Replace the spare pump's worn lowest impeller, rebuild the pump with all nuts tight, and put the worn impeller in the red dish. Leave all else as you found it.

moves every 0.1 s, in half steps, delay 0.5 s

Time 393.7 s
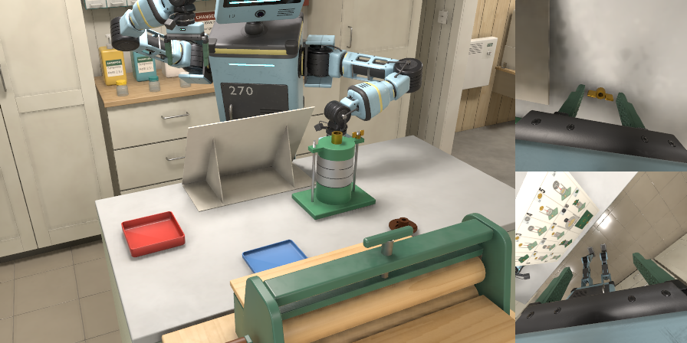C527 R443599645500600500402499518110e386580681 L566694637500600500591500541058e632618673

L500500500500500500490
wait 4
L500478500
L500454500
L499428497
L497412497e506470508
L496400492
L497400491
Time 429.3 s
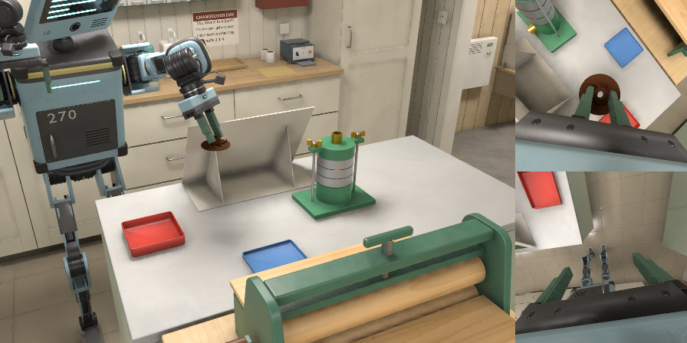C527 R343599568499600500412499452110e276580560 L471630555539590480454500411027e449592643

L427574474500492500500
L428574476500494500500
L429576478500494500500
L434576477499494498500
L449572481500496500500
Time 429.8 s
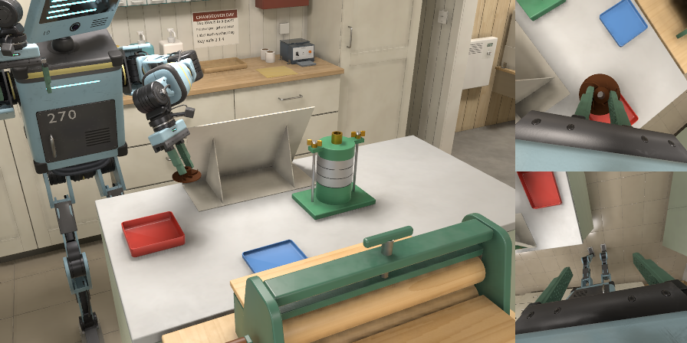C527 R343599568499600500412499452110e276580560 L450650548540590483460500409027e442599634

L465560487500496500500e462532480
L482534495e479514490
L493510500
hold
L500500500
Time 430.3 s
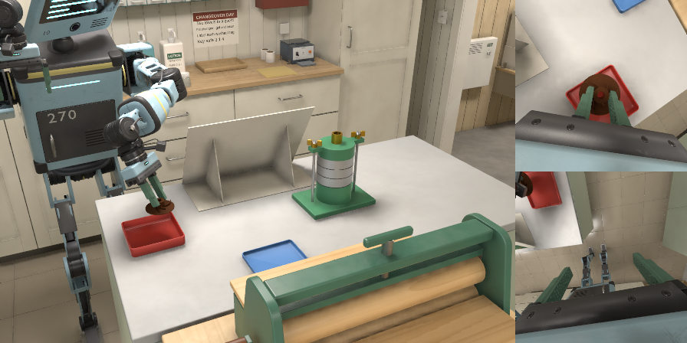C527 R343599568499600500412499452110e276580560 L431671542541590485466500406027e429611624

hold
hold
L499514498
L499530496
L501538497
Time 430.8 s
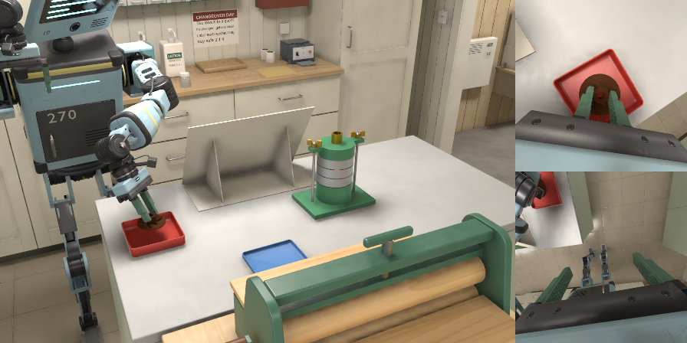C527 R343599568500600500412499452110e276580560 L426679540542590486467500405027e424616621

L501534497
L500528500
L500518500
L500508500
hold
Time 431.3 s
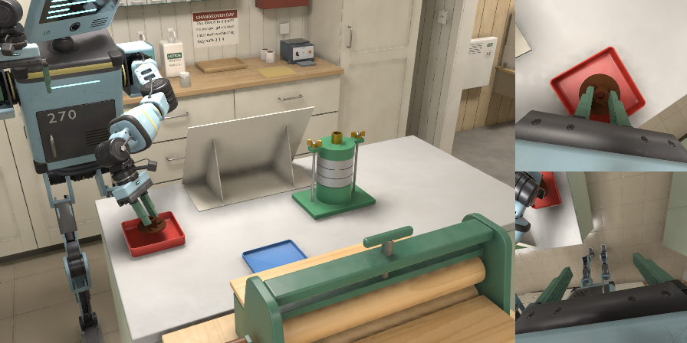C527 R343599568500600500412499452110e276580560 L426683539541590486467500405027e422618620

hold
L500500500500500500500
hold
hold
hold
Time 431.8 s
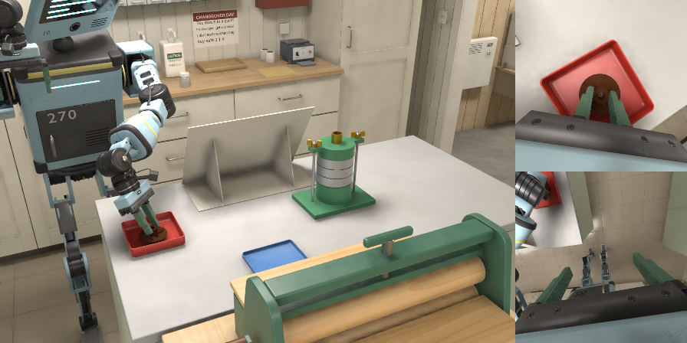C527 R343599568500600500412499452110e276580560 L426689539542590486467500405027e421622620

L500498500
hold
hold
hold
L500498500500500500517
L500500500
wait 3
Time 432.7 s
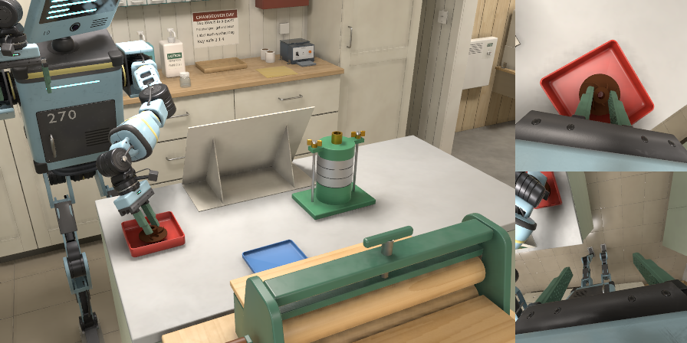C527 R343599568500600500412499452110e276580560 L426689539542590486467500405027e421622620

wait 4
L500486500
L500464500500500500540
L498438501500500500540
L494418502500500500540
L483410504500500500540
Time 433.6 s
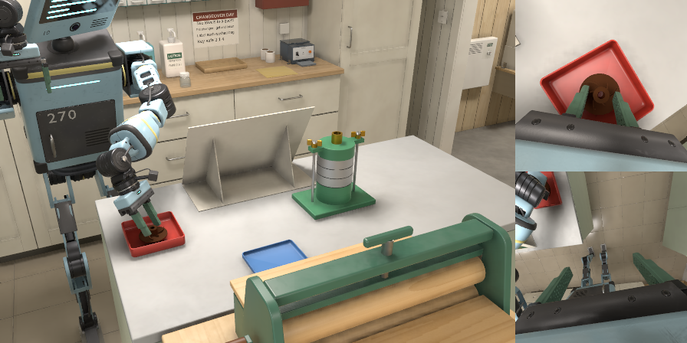C527 R343599568500600500412499452110e276580560 L426689539542590486467500405044e421622620

L473412506501500502537
L461416507e491448501
L452420508e483446500
L453428510e483458500
L460444508e483468500
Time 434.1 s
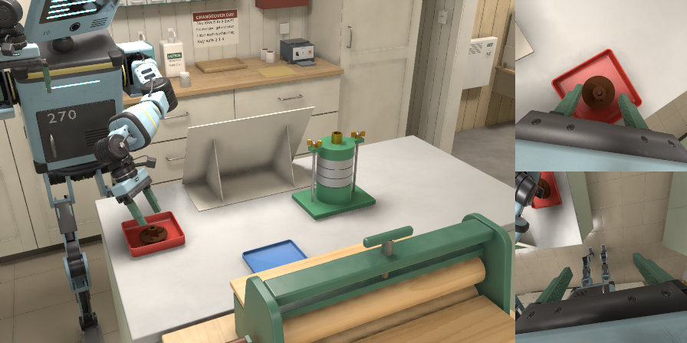C527 R343599568500600500412500452110e276580560 L426676539542590485467500406073e423615621

L475466505e487480499
L489484502e494494499
hold
hold
hold
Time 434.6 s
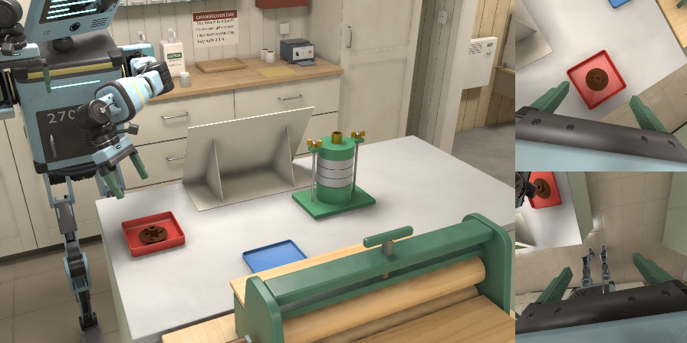C527 R342599568500600500412500452110e276580561 L415654541542590486467500406110e421602621

hold
hold
hold
hold
hold
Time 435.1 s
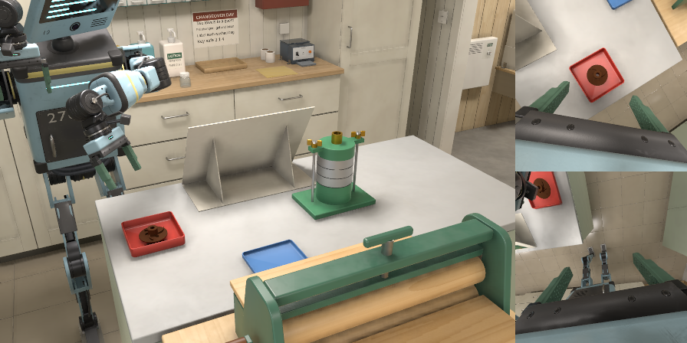C527 R343599568500600500412499452110e276580561 L412649542541590486467500405110e420600621

hold
hold
hold
hold
hold
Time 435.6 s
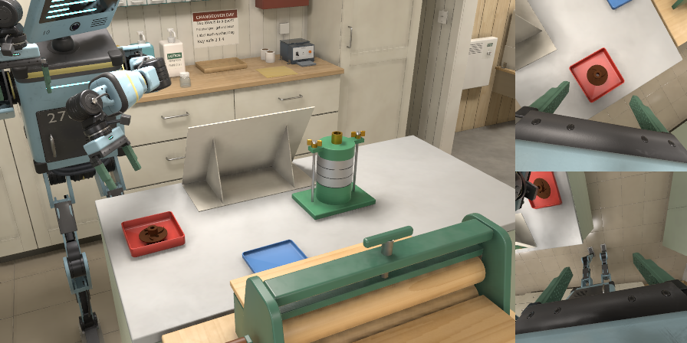C527 R343599568500600500412499452110e275580560 L412649542542590486467500405110e420600621

done
